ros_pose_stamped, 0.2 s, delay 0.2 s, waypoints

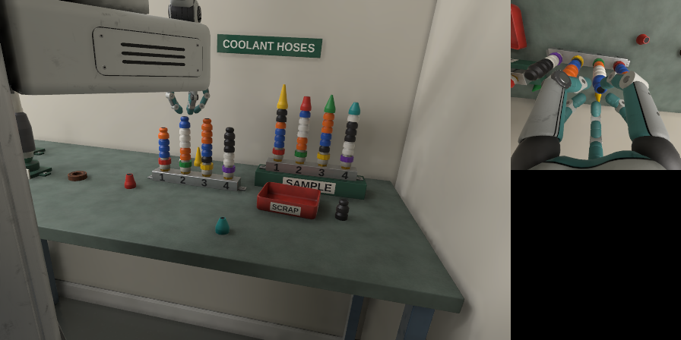R 417 341 1094, 0 0 -100, 22 97 0, 34, tips 0 -25 145, 24 -8 145, 14 20 145, -14 20 145, -24 -8 145. Base. Camera -85 -428 1231, 68 65 -33, 70 -71 6
pose: {position: {x: 0.4171, y: 0.3414, z: 1.0945}, orientation: {x: 0.113, y: 0.994, z: 0.001, w: 0.001}}
gripper: {position: 0.0336}
thumb: {thumb_x: 0.0000, thumb_y: -0.0252, thumb_z: 0.1452}
index: {index_x: 0.0237, index_y: -0.0077, index_z: 0.1447}
middle: {middle_x: 0.0145, middle_y: 0.0200, middle_z: 0.1447}
ring: {ring_x: -0.0144, ring_y: 0.0198, ring_z: 0.1446}
little: {little_x: -0.0238, little_y: -0.0080, little_z: 0.1446}
base: {forward: 0.0000, left: 0.0000, turn_left: 0.000}

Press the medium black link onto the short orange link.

pose: {position: {x: 0.4553, y: 0.2531, z: 1.1040}, orientation: {x: 0.117, y: 0.993, z: 0.000, w: 0.001}}
gripper: {position: 0.0402}
thumb: {thumb_x: 0.0000, thumb_y: -0.0281, thumb_z: 0.1466}
index: {index_x: 0.0267, index_y: -0.0087, index_z: 0.1467}
middle: {middle_x: 0.0165, middle_y: 0.0230, middle_z: 0.1467}
ring: {ring_x: -0.0171, ring_y: 0.0237, ring_z: 0.1464}
little: {little_x: -0.0268, little_y: -0.0090, little_z: 0.1466}
